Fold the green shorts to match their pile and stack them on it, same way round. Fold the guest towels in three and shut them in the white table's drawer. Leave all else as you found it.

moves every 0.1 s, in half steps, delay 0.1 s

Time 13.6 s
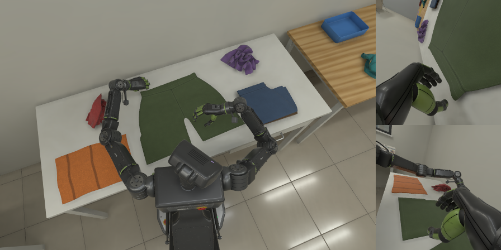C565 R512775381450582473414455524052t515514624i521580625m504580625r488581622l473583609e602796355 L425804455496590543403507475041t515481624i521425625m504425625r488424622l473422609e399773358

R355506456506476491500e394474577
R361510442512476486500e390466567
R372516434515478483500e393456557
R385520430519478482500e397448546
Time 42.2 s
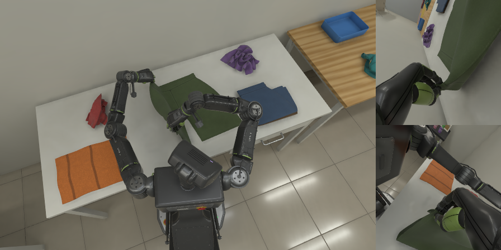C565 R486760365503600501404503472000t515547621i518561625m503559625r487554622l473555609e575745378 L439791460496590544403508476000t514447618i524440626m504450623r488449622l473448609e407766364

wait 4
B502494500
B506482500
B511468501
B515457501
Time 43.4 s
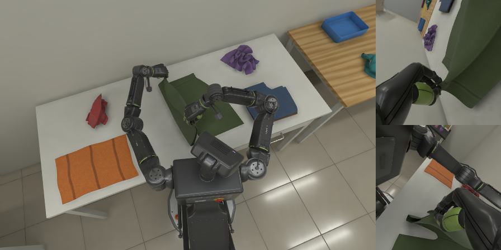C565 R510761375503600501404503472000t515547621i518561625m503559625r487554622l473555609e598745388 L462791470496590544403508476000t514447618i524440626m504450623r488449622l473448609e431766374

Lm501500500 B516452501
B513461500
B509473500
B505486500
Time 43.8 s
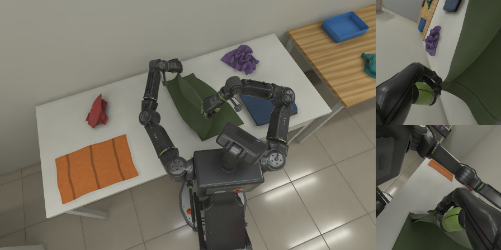C565 R530761384502600501404502471000t515547621i518561625m503559625r487554622l473555609e618745397 L483791479496590543403507475000t515447618i524440626m504450623r488449622l473448609e450766383

hold
R493498495
hold
hold
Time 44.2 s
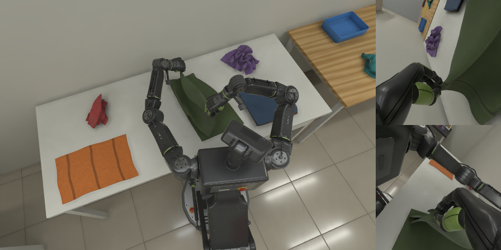C565 R532760384503600501404503471000t515547621i518561625m503559625r487554622l473555609e621744399 L485791480496590544403508475000t515447618i524440627m504450623r488449622l473448609e453766384

hold
hold
hold
hold
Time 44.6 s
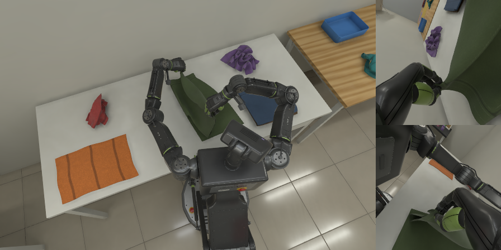C565 R533761385503600501404503472000t515547621i518561625m503559625r487554622l473555609e621745399 L485791480496590544403508475000t515447618i524440627m504450623r488449622l473448609e454766384

hold
hold
hold
hold
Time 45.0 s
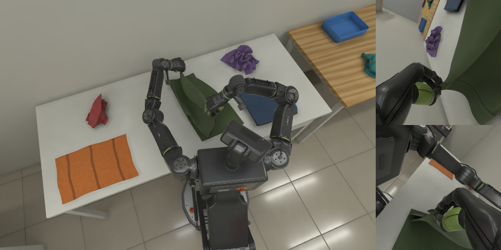C565 R533761385503600501404503472000t515547621i518561625m503559625r487554622l473555609e621745399 L485791480496590544403508475000t515447618i524440627m504450623r488449622l473448609e454766384

hold
hold
hold
R497496496
R491492494
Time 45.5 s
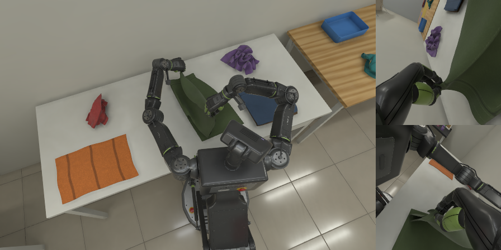C565 R533761385503600501404503471000t515547621i518561625m503559625r487554622l473555609e621745399 L485791480496590544403508475000t515447618i524440627m504450623r488449622l473448609e454766384

R484488489
R479486488
R475486486
R473490485
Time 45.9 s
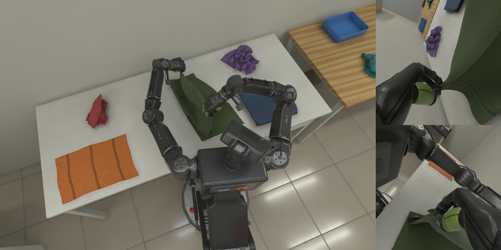C565 R529759383503600501404503471000t515547621i518561625m503559625r487554622l473555609e618743399 L485791480496590544403508475000t515447618i524440627m504450623r488449622l473448609e454766384

R470494483
R471496485
R473498485
R477500484
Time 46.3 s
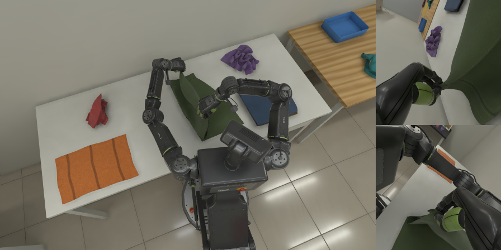C565 R523758380503600501404503471000t515547621i518561625m503559625r487554622l473555609e611740400 L485791480496590544403508475000t515447618i524440627m504450623r488449622l473448609e454766384

R481502487
R488502492
R495500495
hold
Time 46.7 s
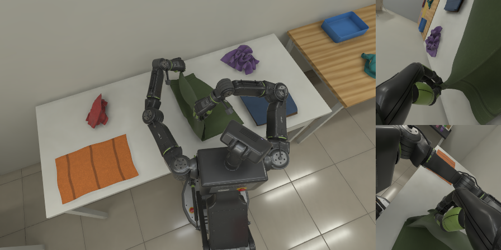C565 R518758378503600501404503472000t515547621i518561625m503559625r487554622l473555609e607740400 L485791480496590544403508475000t515447618i524440627m504450623r488449622l473448609e454766384

hold
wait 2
R508506501 L504498497
R513516502 L506498499
R521524504 L506498501
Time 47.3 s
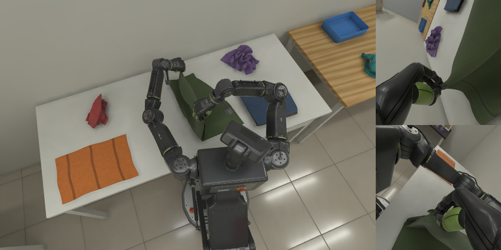C565 R518759378503600501404503472000t515547621i518561625m503559625r487554622l473555609e607740400 L485791480496590544403508475000t515447618i524440627m504450623r488449622l473448609e454766384

R528526507 L508496501
R537522512499500504500e542522498 L511498502500500502500
R543516514497500507500 L513500502499500504500
R552512515497500507500 L515500503
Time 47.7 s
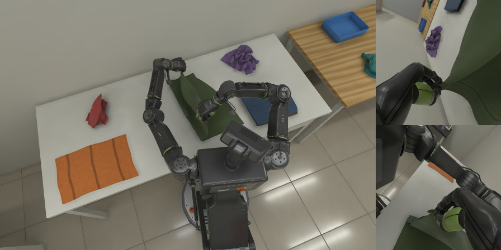C565 R523765380502600501404502472000t515547621i518561625m503559625r487554622l473555609e614745400 L486791480496590544403507475000t515447618i524440627m504450623r488449622l473448609e455766385

R554510516497500507500 L517500503499500504500
R554508518499500506500 L515502505
R554508518499500506500 L515504505498500502500
R552512517497500507500 L515506503498500502500
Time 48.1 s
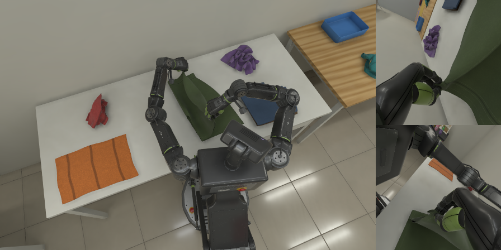C565 R534767384496600499404496472000t515547621i518561625m503559625r487554622l473555609e626752398 L489792482493590543403504475000t515447618i524440627m504450623r488449622l473448609e458765386

R550514517497500507500 L515506503501500504500
R548518516497500505500 L515506503501500504500
R546522516497500505500 L513508504499500504500
R543526514497500507500 L513510504
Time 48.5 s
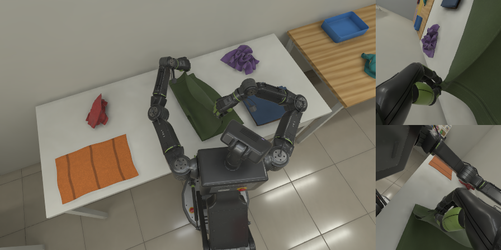C565 R545771388491600497405491472000t515547621i518561625m503559625r487554622l473555609e638759394 L492794483491590542403502475000t515447618i524440627m504450623r488449622l473448609e461765388

R543530514499500506500e549528469 L515512503498500502500
R541532513499500506500 L513514502499500504500
R539534513497500507500 L513514502
R537536513497500507500 L511516504500500502500
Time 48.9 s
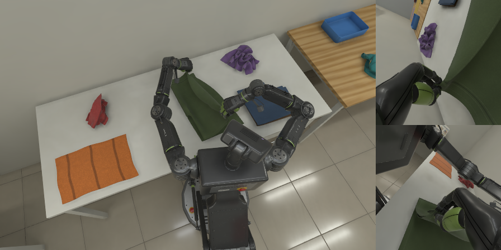C565 R554777391486599495405486472000t515547621i518561625m503559625r487554622l473555609e648765387 L495797484489591541403499475000t515447618i524440627m504450623r488449622l473448609e464765389

R535538512497502507500m502488494 L511516504500500502500
R534538510497502507500 L509514502499500504500
R532538510498500509500 L509514502
R530540511498500511500 L509514502500500502500
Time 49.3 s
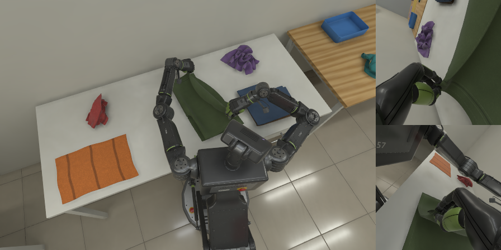C565 R561786394481598493406480473000t515547621i518561625m503559625r487554622l473555609e656772379 L497801485487591540403497475000t515447618i524440627m504450623r488449622l473448609e468766390

R528544509498500509500 L509518502500500502500
R526546509498500509500 L508518501499500504500
R524546508498500509500 L506518501
R522546508497502507500 L504518501
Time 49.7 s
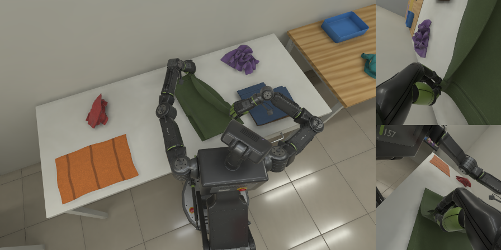C565 R567795396474596491408472472000t515547621i518561625m503559625r487554622l473555609e661778372 L499805486485591540403495475000t515447618i524440627m504450623r488449622l473448609e471767391

R520546507497502507500e514514475 L504518501
R515544505e512510479 L502518500
R513542504498500502500e506510487 L502516500
R509534502498500502500 L500510500
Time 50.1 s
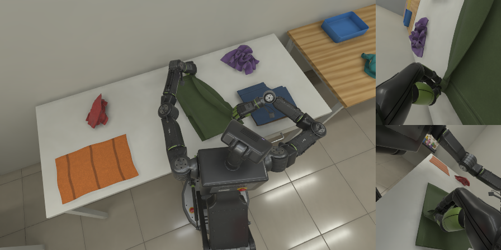C565 R572805398469594489409467474000t515547621i518561625m503559625r487554622l473555609e664781366 L501809487484591539403494475000t515447618i524440627m504450623r488449622l473448609e473768391

R506522501 L500506500
R502510500
hold
hold
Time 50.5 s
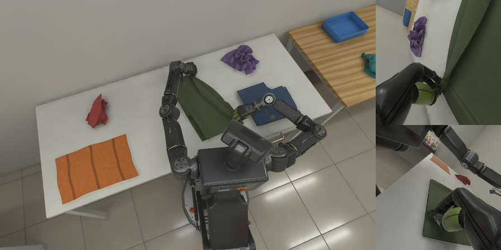C565 R573811399468594488410465474000t515547621i518561625m503559625r487554622l473555609e665783364 L501811487485591539403494475000t515447618i524439627m504450623r488449622l473448609e474769392

hold
L497498496
hold
R495498497
hold
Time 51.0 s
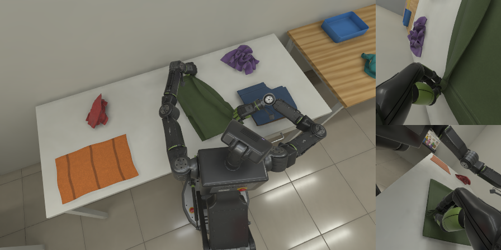C565 R573811399468594488410466474000t515547621i518561625m503559625r487554622l473555609e665783365 L501811487484591540403494475000t515447618i524439627m504450623r488449622l473448609e474769392

hold
hold
R500498498502500498500t505526485i502477491m501490495l500501500 Lt502499500i497514496m500498501r500499500l499499500
R500498498503500495500t502510495i502487495m501496497r500505500l499505501 L500500498502500498500t501509503i497507497m500493502r500493500l499493501
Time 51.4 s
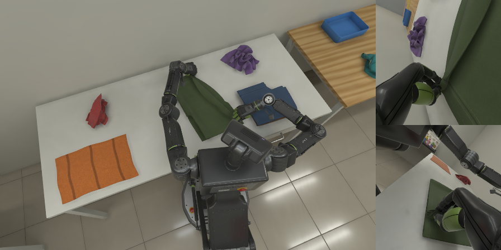C565 R573811399468594488410466474000t515547621i518561626m503559625r487554622l473555609e665783365 L501811487484591539403494475000t515447618i524439627m504450623r488449622l473448609e474769392

R500498498504500491500t499490502i501499499m501503499r501509499l499510500 L500500498503500493500t500520505i497499498m500489502r500492500l499489500
R500498498506498487500t498482504i499504500m500505500r501509499l499510500 L500500498502500491500t500523506i498496499m500486503r500489500l500491500
R500498498505498483500t498481503i500505500m500506500r500507500l501507500 L502500498502500491500t500522505i499496499m500489502r500491500l500493500
R500500498505500483500t499488502m500503501l501503500 L502500498504500491500t500510502m500493501l501495500
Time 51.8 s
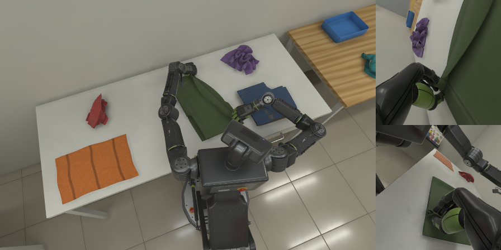C565 R573811399475597491408474472013t515535624i521563625m504563625r488563621l472566609e664782366 L501812487488591541403499475014t515467624i521436626m504438625r488439622l472437609e473770391

R500500498507500484500t500497500i500501500m500501500 L502500498504500489500t500502500i500499499m500496500
R500498500507500484500 L502500498504500491500
R500498500504500487500 L502500498503500493500
R500498498502500491500 L502498498501500496500i500501501m500501500
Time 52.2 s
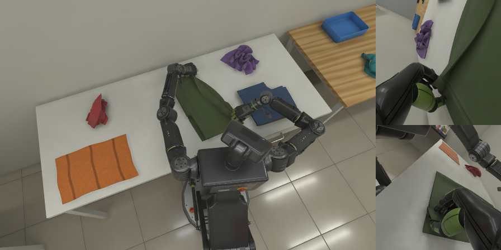C565 R574812399487599495405486472022t515528624i521565625m504565625r487565622l473567609e663780369 L502812488494590543403506475023t515472624i521434625m504433625r488435622l473433609e471773390

Lm500502500
R500498498
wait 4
L497498496
hold
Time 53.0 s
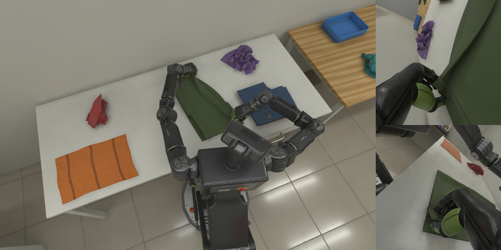C565 R574812399490599496405489472022t515528624i521565625m504565625r487565622l473567609e662779370 L503812488495590543403507475021t515471624i521435626m504435625r488435622l473433609e470773390

hold
hold
R506498501502500498500 L504498499501500496500
R513500504501500496500 L511498502502500491500
R520500507503500493500 L517498505506500487500
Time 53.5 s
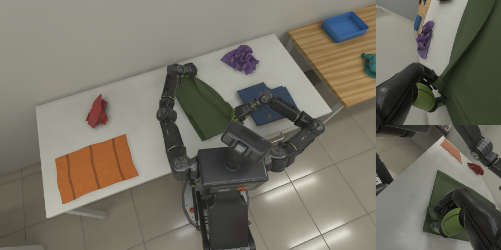C565 R575812400490599496405489472022t515528624i521565625m504565625r487565622l473567609e662779370 L503812488496590544403508475021t515471624i521435626m504435625r488435622l473433609e470774390

R526500509504500491500 L523498506507500484500
R528498511504500489500 L525498505507500480500
R526498509504500489500 L523496506509500480500
R521498506504500489500 L519498505509500480500
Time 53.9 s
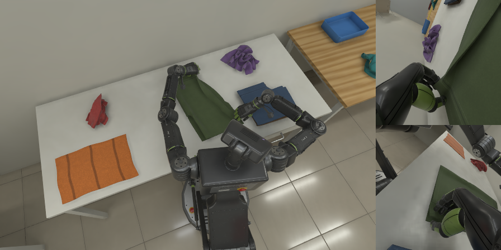C565 R581812402496600498404496472022t515528624i521565625m504565625r487565622l473567609e664778369 L508812489507588547405520476021t515472624i521435626m504435625r488435622l473433609e472776390

R515498503504500489500 L516496501507500482500
R511494502 L512492500504500489500t500499500
R506488501 L510488498503500493500
R506480501 L512480498
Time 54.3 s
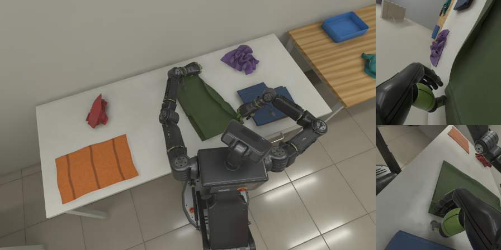C565 R585812403503600501404503472022t515528624i521565625m504565625r487565622l473567609e664776368 L512812491517584551408532477021t515471624i521435626m504435625r488435622l473433609e473780389

R504472501 L509474496
R504466501 L509466494502502498500
R502460500 L507464493
R500458500e498480509 L505464493e490486500
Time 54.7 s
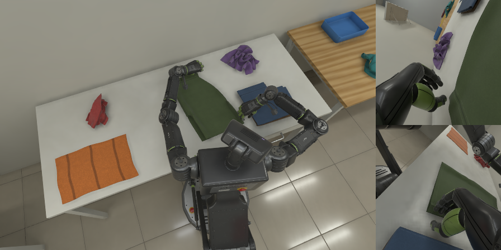C565 R586807404503600501404503472022t515528624i521565625m504565625r487565622l473567609e664775369 L515807491519584552409534477020t515471624i521435626m504435625r488435622l473433609e472779389

R500460500 L504464491500500498500e486484499
R500466498 L502470491
R500476498 L501478494
R498486498 L499488496
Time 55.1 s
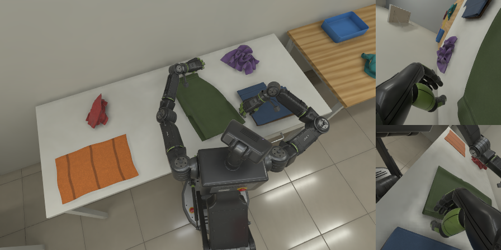C565 R587799404503600501404503472022t515528624i521565625m504565625r487565622l473567609e664771370 L516800489520583552409535478020t515471624i521435626m504435625r488435622l473433609e469776389

hold
hold
R500498498
B499500501
B494497505
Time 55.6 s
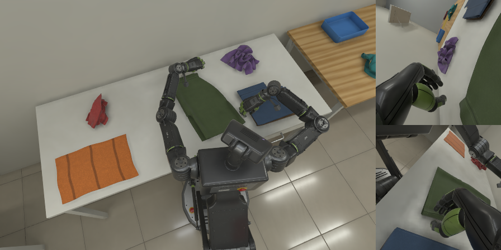C565 R587797404503600501404503472022t515528624i521565625m504565625r487565622l473567609e664771370 L516799489520583552409535478020t515471624i521435626m504435625r488435622l473433609e469776389

B483492513
L501496494502500500500 B471486524
B460480533
B452476539
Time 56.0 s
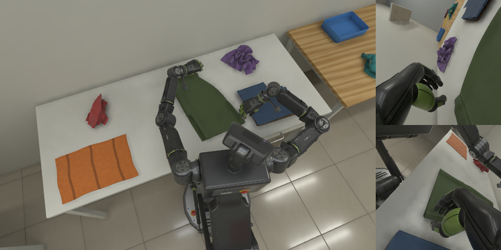C565 R586798400503600501405503468022t515528624i521565625m504565625r487565622l473567609e665771368 L512799483518583552410536474020t515471624i521435626m504435625r488435622l473433609e469776380

B447473543
L502498498 B444471546
B444471547
B447473544
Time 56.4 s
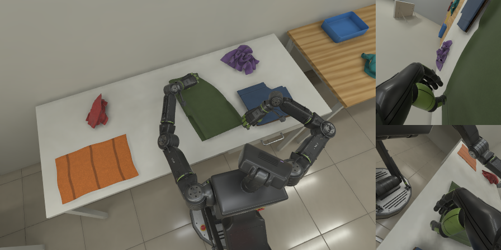C565 R588797383503600501410503457022t515528624i521565625m504565625r487565622l473567609e671771362 L505799455511583555414536464020t515471624i521435626m504435625r488435622l473433609e475776349

B453476539
B461480533
B471485525
B482491515
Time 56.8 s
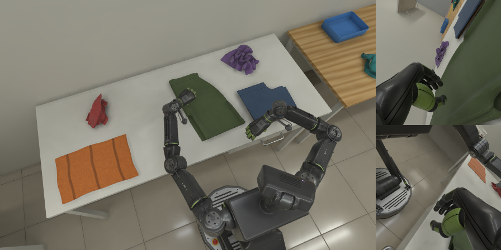C565 R592797368502600502416503446022t515528624i521565625m504565625r487565622l473567609e676771357 L501798430505583556419536454020t515471624i521435626m504435625r488435622l473433609e483776321

hold
hold
hold
hold
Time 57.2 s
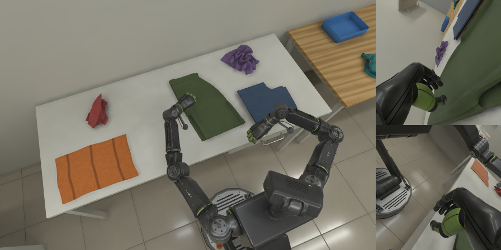C565 R593797365502600502417503444022t515528624i521565625m504565625r487565622l473567609e677771357 L500799424503583556420536451020t515471624i521435626m504435625r488435622l473433609e486776315

hold
hold
hold
hold
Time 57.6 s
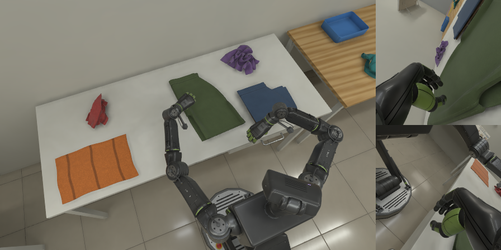C565 R593797365502600502417503444022t515528624i521565625m504565625r487565622l473567609e677771356 L500798425503583556420536452020t515471624i521435626m504435625r488435622l473433609e485776315

hold
hold
R494496509500506500500t500492500i500509500m500508500r500509500l500509500 L499496496498496498500t500508500i500492500m500492500r500492500l500492500
R488496523500512500500t500480500i500521500m500520500r500519500l499520500 L499496494495492497500t500520500i500480500m500480500r500481500l499480500
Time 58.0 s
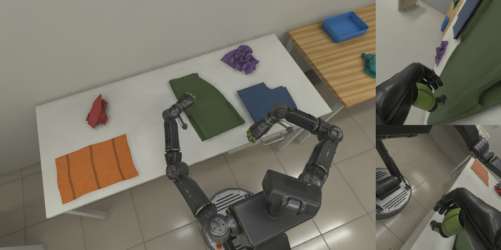C565 R593797365502600502417503444022t515528624i521565625m504565625r487565622l473567609e677771356 L500799425503583556420536451020t515471624i521435626m504435625r488435622l473433609e486776315

R481494538500518500500t500476500i500524500m500519501r500524500l499520500 L499496494493488495500t500525500i500476500m500482501r500481501l499477499
R475494551500524502500t500483500m500516500r500515500l501512499 L497496492491484496500m500483500r500485500l500485498
R469492561500528502500r500508500 L497494492489482494500r500491499
R469492563498530502500l501503499 L497492492488482492500l501498499
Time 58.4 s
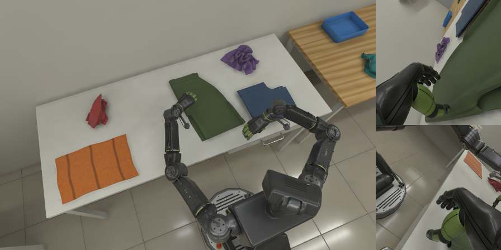C565 R589797373502600501411502455068t515505625i521589626m504586626r487589622l472590609e674771358 L500798424501586551426535443067t515495625i521411626m504414626r488414622l472409609e484776314

R469494561498530502500 L499492492486480492500l501500500
R469496561500530500500 L497494492487480494500
R468496559500530500500 L497494492489480494500
R468494557500532502500e470492516 L497496492488480492500
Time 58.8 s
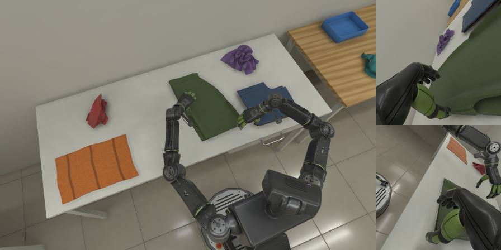C565 R583796387501600499403500476073t515503624i521591626m504590625r487592622l473592608e668771362 L499798423499590543437532430073t515498624i521410626m504409625r487409621l473408608e482774313

R469496554500532502500e476488513 L499496492486480492500l500499500
R471496554500532502500e472492513 L499494494486480492500
R471496552500530502500 L499496494487480494500
R471496550500530502500 L499496494487480494500
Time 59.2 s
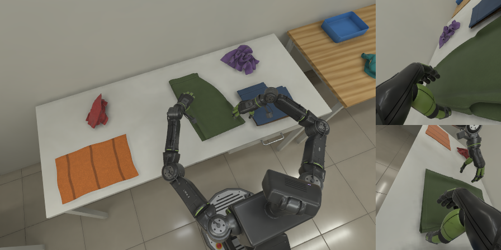C565 R576795399499600498400499499073t515503624i521591626m504590625r487592622l473592608e662770365 L498797421498594534450528418073t515498624i521410626m504409625r487409621l473407608e481771313

R470496548500532502500 L499496494486480492500
R470498546500532502500 L499496494488480492500
R472498544500530502500 L499498494489480494500
R473498544500530500500 L499496494487480494500
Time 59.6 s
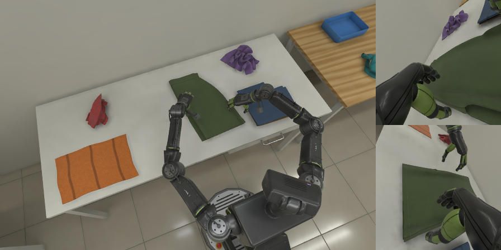C565 R570795411497600498403498523073t515503624i521591626m504590625r487592622l473592608e655769368 L498797420499597524464522409073t515498624i521410626m504409625r487409621l473407608e482769314

R473496542500530502500 L499496494486480492500
R473498540500530502500 L501496496486480492500
R472498538500532500500 L501498496489478494500
R474498537500532500500 L501498496489478494500
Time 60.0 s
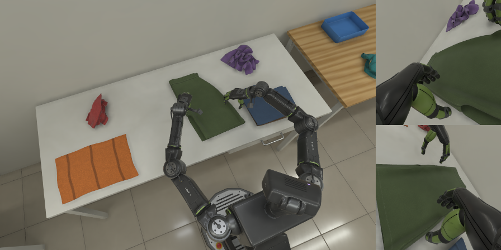C565 R564795420496600498410497544073t515503624i521591626m504590625r487592622l473592608e648768370 L498797419501599514480514403073t515498624i521410626m504409625r487409621l473407608e484766315

R474502535498530500500 L499500494491476494500
R474506533498530500500 L501502494493476495500
R473510531498530500500e460488505 L501506496495474495500
R475514529498530500500 L501510496495474495500e505490505
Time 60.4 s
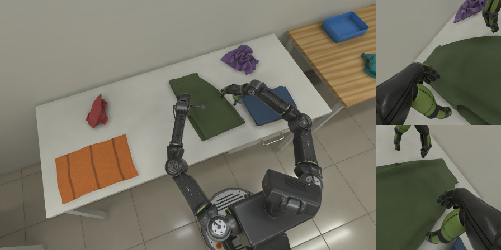C565 R559796428495600497423498563073t515503624i521591626m504590625r487592622l473592608e640767371 L498798419503600507498507400073t515498624i521410626m504409625r487409621l473407608e485765317

R477518529498532500500 L501512496493474495500e511496506
R476520525498532500500 L499512494493474495500e511500506
R476520523498528500500 L501514496493476495500
R479520520498526500500 L499514496495478495500
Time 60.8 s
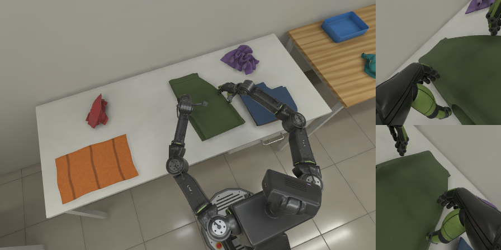C565 R554800435494600496440499580073t515503624i521591626m504590625r487592622l473592608e632765372 L499801418506600503517502402073t515498624i521410626m504409625r487409621l473407608e487764317

R484512515498520500500 L501508496497484496500
R489508508498514500500 L501506496498490498500
R494502501500508500500 L501500496498494498500
hold
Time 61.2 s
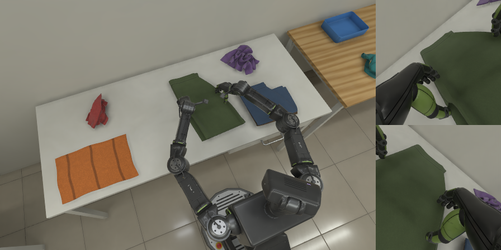C565 R550803439492600495452501588073t515503624i521591626m504590625r487592622l473592608e625765372 L499803418508600501530499404073t515498624i521410626m504409625r487409621l473407608e488764318

R500498498
hold
hold
R504500497 L506500501
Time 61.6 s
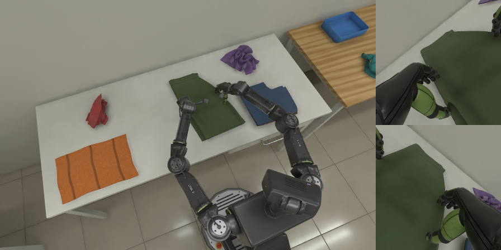C565 R550804439493600495454501589073t515503624i521591626m504590625r487592622l473592608e624765372 L499803418509600501531498405073t515498624i521410626m504409625r487409621l473407608e488764318

R508502499 L514504501
R512506500 L521508504
R512512500 L523512506
R510518498 L521518504
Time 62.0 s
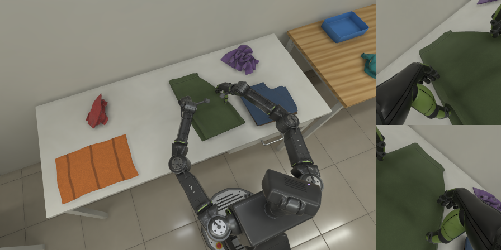C565 R551804439493600495454501589073t515503624i521591626m504590625r487592622l473592608e625766372 L501805418509600501531498405073t515498624i521410626m504409625r487409621l473407608e490765319

R508520499 L514522501
R504520497 L508522499
R502522498 L503522495
R501520496 L501520496
